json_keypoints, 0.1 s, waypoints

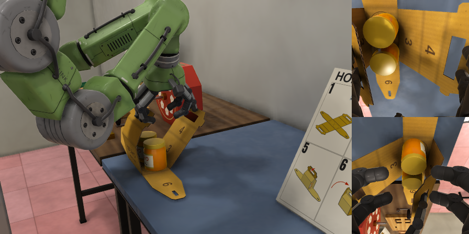R 323 -5 151, 3 35 -94, -100 9 0, 47, tips 18 -32 131, 18 31 131, -18 32 131, -18 -32 131. L 381 76 138, 1 0 -100, 99 -16 1, 126, tips 18 74 147, 18 -74 147, -18 -74 146, -18 74 146. Base. Camera -110 -845 439, 47 83 -29, 86 -51 -8
{"right": {"points": [318.9, -47.1, 263.8, 356.2, -8.3, 151.4, 289.5, -2.1, 151.4], "thumb": [18.3, -31.8, 130.7], "index": [18.4, 31.2, 130.8], "middle": [-18.4, 32.0, 131.1], "ring": [-18.4, -31.6, 130.8]}, "left": {"points": [380.8, 75.8, 257.9, 453.6, 64.3, 138.3, 309.3, 87.2, 137.5], "thumb": [18.2, 74.4, 146.6], "index": [18.4, -74.0, 146.6], "middle": [-18.4, -74.0, 146.4], "ring": [-18.4, 74.2, 146.5]}, "base": [0.0, 0.0, 0.000]}

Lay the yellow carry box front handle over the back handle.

{"right": {"points": [323.3, -34.5, 256.1, 361.1, 5.1, 144.1, 294.5, 11.4, 143.9], "thumb": [18.3, -32.1, 130.9], "index": [18.4, 32.0, 130.7], "middle": [-18.4, 31.4, 131.0], "ring": [-18.4, -31.3, 130.8]}, "left": {"points": [381.4, 75.8, 258.2, 453.4, 65.2, 138.0, 308.9, 86.8, 138.4], "thumb": [18.5, 74.1, 145.4], "index": [18.4, -78.2, 144.4], "middle": [-18.4, -75.4, 146.5], "ring": [-18.4, 74.3, 146.1]}, "base": [0.1, 0.2, 0.000]}
